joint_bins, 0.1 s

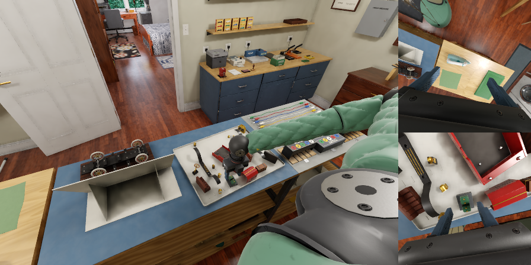R joints 58 85 -96 128 -119 62 64, 450 -463 68, 0 0 -100, -23 -97 0, 57. L joints 35 113 -16 113 116 -101 15, 469 649 656, 0 0 -100, 0 100 0, 110. Torso joints 882. Base. Head -34 41. Camera 125 -46 789, 62 -42 -66, -56 -83 0

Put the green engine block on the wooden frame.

128 128 128 128 128 128 128 131 129 128 128 128 128 128 128 255 128 128 128 128 128 128
